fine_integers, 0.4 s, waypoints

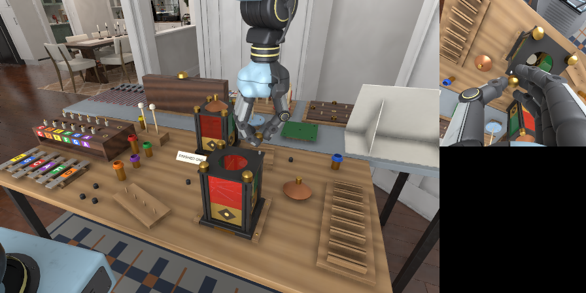R 541 -306 253, 0 2 -100, -38 93 2, 19, tips 0 -21 176, 30 14 177, 0 21 179, -30 11 176. Base. Camera 11 -362 541, 81 25 -53, 27 -96 -4
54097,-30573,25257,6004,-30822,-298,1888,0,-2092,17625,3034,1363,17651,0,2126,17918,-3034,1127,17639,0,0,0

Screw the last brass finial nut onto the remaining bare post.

54178,-31232,23113,6001,-30748,-892,366,0,-1492,17425,3034,1447,17749,0,1027,17518,-3034,1212,17737,-7,0,-1
